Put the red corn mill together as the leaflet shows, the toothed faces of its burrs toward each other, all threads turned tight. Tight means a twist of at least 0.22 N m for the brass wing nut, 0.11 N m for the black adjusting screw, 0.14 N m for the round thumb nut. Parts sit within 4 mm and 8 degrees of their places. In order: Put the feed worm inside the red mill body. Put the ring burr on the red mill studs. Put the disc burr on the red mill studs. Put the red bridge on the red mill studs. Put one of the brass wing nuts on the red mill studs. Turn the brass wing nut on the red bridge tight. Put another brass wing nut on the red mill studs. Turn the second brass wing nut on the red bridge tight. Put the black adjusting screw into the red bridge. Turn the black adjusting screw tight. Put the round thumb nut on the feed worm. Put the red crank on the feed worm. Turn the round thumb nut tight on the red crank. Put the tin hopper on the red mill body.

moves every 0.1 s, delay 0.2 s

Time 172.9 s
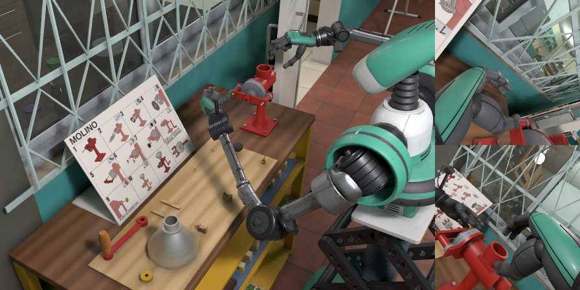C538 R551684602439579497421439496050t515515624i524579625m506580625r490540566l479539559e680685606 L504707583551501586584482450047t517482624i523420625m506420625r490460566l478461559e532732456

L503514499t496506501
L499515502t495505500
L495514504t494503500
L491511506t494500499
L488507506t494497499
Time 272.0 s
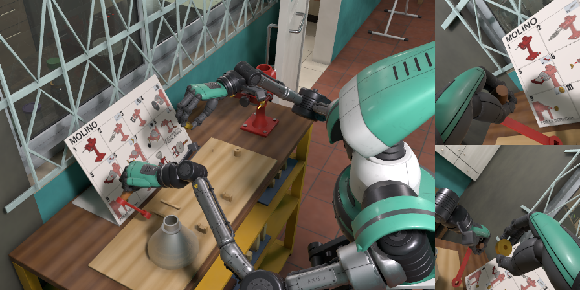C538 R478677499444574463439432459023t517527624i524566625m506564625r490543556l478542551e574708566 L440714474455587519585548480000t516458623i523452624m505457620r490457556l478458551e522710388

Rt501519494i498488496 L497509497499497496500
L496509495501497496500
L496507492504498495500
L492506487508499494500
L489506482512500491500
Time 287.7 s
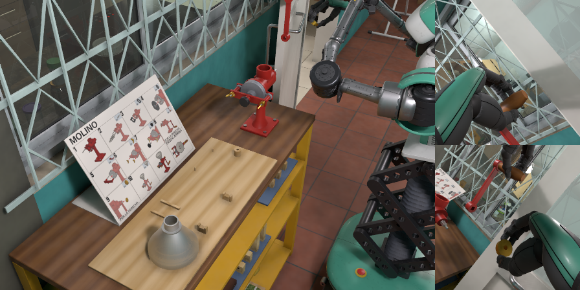C538 R593677666433574491427432490024t515526624i523566625m506564625r490543556l478542551e709708684 L569642644428562532554578469022t516473624i524437625m507437625r490457556l478458551e583680559

hold
R500507497496498502500 L499510499
R500516495492497505500 L499522499499500501500
R499524493487495507500 L498533499498499501500
R498527491485495508500 L497536500497499501500
R496529490484494508500 L495539501497499500500e497519490
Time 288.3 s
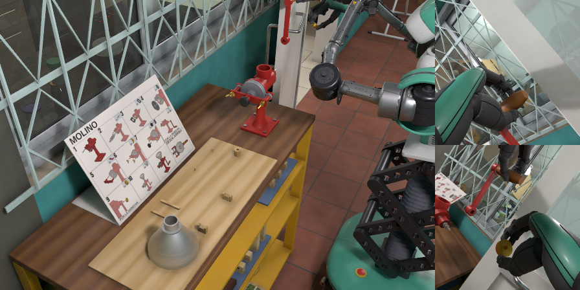C538 R593681665430570484430429493024t515526624i523566625m506564625r490543556l478542551e712714681 L568648644428562531553579468022t516473624i524437625m507437625r490457556l478458551e582685557

R494529489484494508500 L495538501497499500500e497517490
R492527488484494508500 L494534499e498516490
R490526487484494509500 L494528498498499501500e498515490
R487524486484494509500 L494520496e498511490
R484523485484494508500 L495514495e498508491
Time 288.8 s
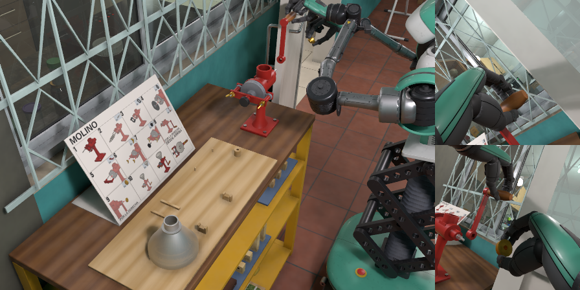C538 R589696658424549457443419510024t515526624i523566625m506564625r490543556l478542551e712732667 L565668644427562527553578466022t516473624i524437625m507437625r490457556l478458551e581694552

R482521485485494508500 L497506496e498504493
R481520485485494509500 L499501498
R480518485485494509500
R479516485485494508500
R481514486486495507500e474510471
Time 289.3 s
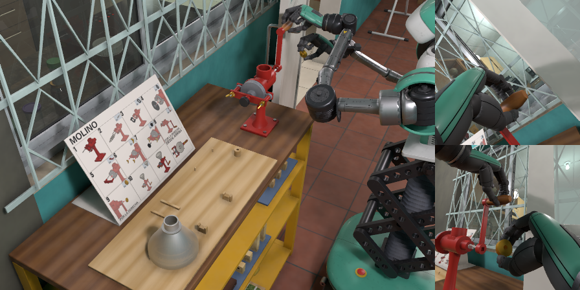C538 R581705651424525441453416526024t515526624i523566625m506564625r490543556l478542551e699747647 L564672643426562527553578466022t516473624i524437625m507437625r490457556l478458551e580696550

R483512488488496506500e480505480
R487510490491497505500e485502487
R490507492493497504500e487500491
R494504495496498502500e492500495
R498501498498499501500e497500499
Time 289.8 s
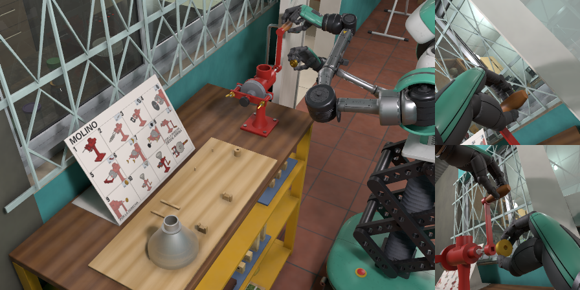C538 R572711645427503432460418540024t515526624i523565625m506564625r490543556l478542551e689750636 L564672643426562527553578466022t516473624i524437625m507437625r490457556l478458551e580696550

hold
hold
hold
hold
hold
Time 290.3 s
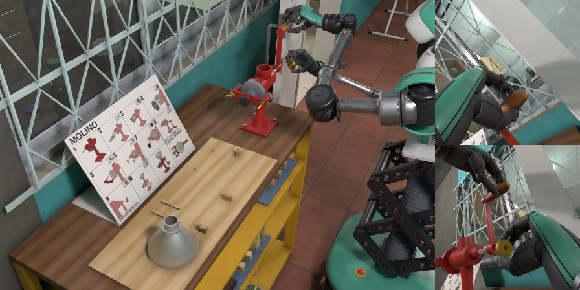C538 R571712644428500431460418541024t515526624i523565625m506564625r490543556l478542551e688750636 L564672643426562527553578466022t516473624i524437625m507437625r490457556l478458551e580696550

R501499500
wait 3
L504499497502500503500
L507500494503500505500
L508501492503500506500
L507501492503500506500
L505500493503500505500
L502500494
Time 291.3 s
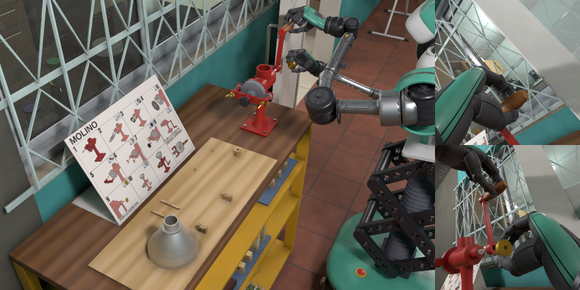C538 R571712644428500431460418541024t515526624i523565625m506564625r490543556l478542551e688750636 L566672641423556529548582469022t516473624i524437625m507437625r490457556l478458551e580698547

L500499495
L499499495
L498499495
Rt503520494 L498499495
L498499495500500501500
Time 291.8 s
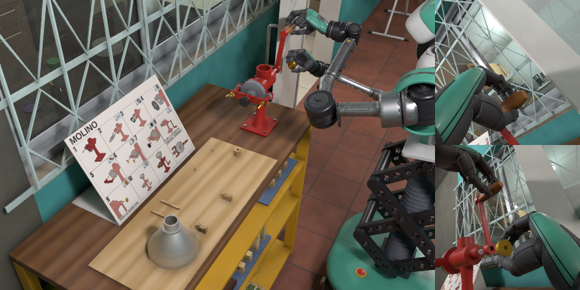C538 R571712644428500431460418541024t515526624i523565625m506564625r490543556l478542551e688750636 L566672638421553530545584471022t516473624i524437625m507437625r490457556l478458551e579699544

L498499495
hold
hold
hold
L500499498
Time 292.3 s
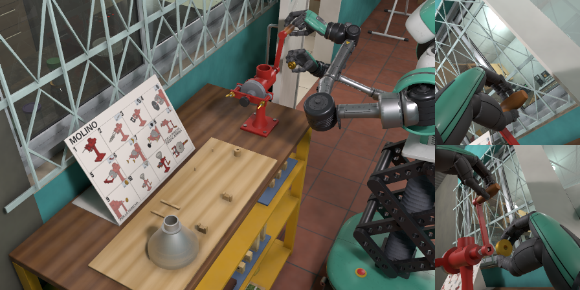C538 R571712644428500431460418541023t515526624i523566625m506564625r490543556l478542551e688750636 L565672636421553531545585471022t516473624i524437625m507437625r490457556l478458551e578700542

L499499497m499513494
L499499496
L499499497
L499499497
L499499497
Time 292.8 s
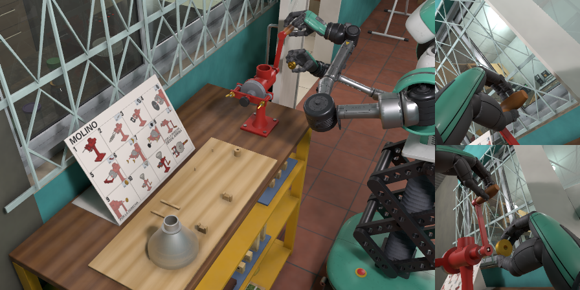C538 R571712644428500431460418541023t515526624i523566625m506564625r490543556l478542551e688750636 L564672635421553530545585471022t516473624i524437625m507437625r490457556l478458551e578700541

L499498496
L499499496
hold
hold
hold
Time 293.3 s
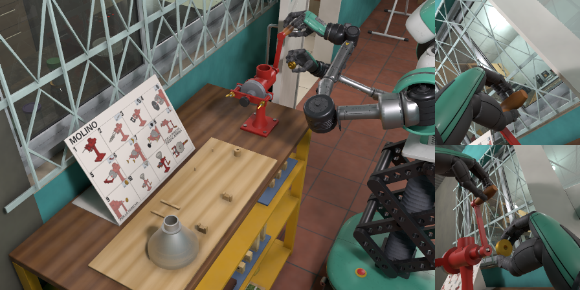C538 R571712644428500431460418541023t515526624i523566625m506564625r490543556l478542551e688750636 L564672634421553530545585471022t516473624i524436625m507437625r490457556l478458551e578700540

L499499497e498497496
L497499494e497497493
L497499493
L498499495
L499499497
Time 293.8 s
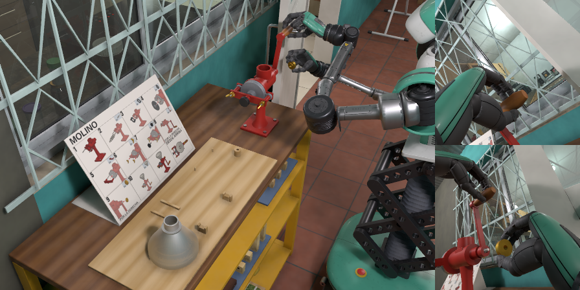C538 R571712644428500431460418541023t515526624i523566625m506564625r490543556l478542551e688750636 L562672632420552530545585471022t516473624i524436625m507437625r490457556l478458551e577699538

hold
hold
hold
R498498495497500497500e505499504
R496497490494500494500e508499505
R493497485491500491500e508499507
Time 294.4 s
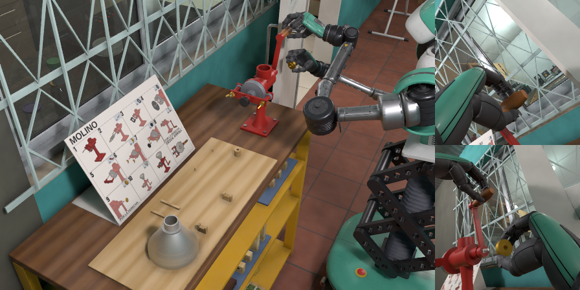C538 R571712644428500431459419543023t515526624i523566625m506564625r490543556l478542551e689750637 L562672631421552531545585471022t516473624i524436625m507436625r490457556l478458551e577700537

R491497482489499489500e507498511
R489496483489495488500e503494519
R488496485490492488500
R487497488491491488500
R486497491491492488500
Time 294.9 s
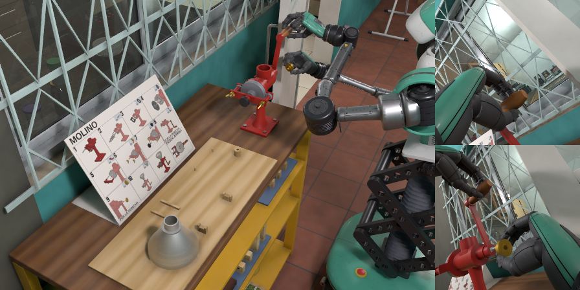C538 R566710636432500426443437552023t515526624i523566625m506564625r490543556l478542551e691747644 L562672631421552530545585471022t516473624i524436625m507436625r490457556l478458551e577699537

R486497495492493489500
R486498498494493491500
R487498500496494493500
R488498502497494495500
R489499503498495497500
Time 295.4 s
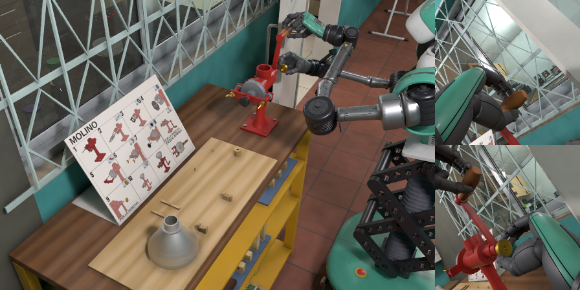C538 R559709633443500418427454551023t515526624i523566625m506564625r490543556l478542551e685740656 L562672631421552530545585471022t516473624i524436625m507436625r490457556l478458551e577699537

R490498503500495498500
hold
hold
L500499500500500501500
hold
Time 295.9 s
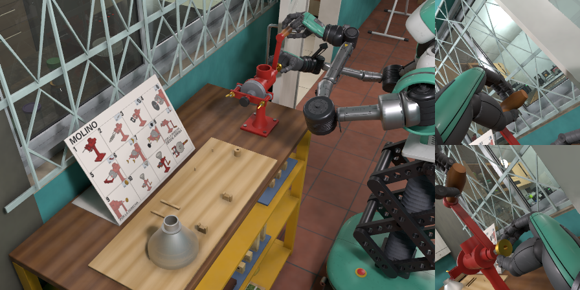C538 R555708634448501414422458546023t515526624i523566625m506564625r490543556l478542551e680737658 L562672631421552530545585471022t516473624i524436625m507436625r490457556l478458551e577699537

hold
R498500497499500501500
R497501495
R497501495
R497500496
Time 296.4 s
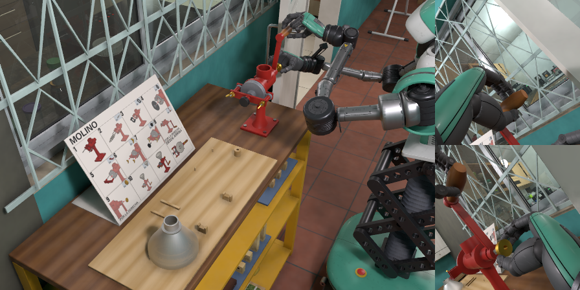C538 R555709633448500414423457547023t515526624i523566625m506564625r490543556l478542551e679738657 L562672631420552530544585471022t516473624i524436625m507436625r490457556l478458551e577699537

R498499496
R498499496
hold
hold
hold
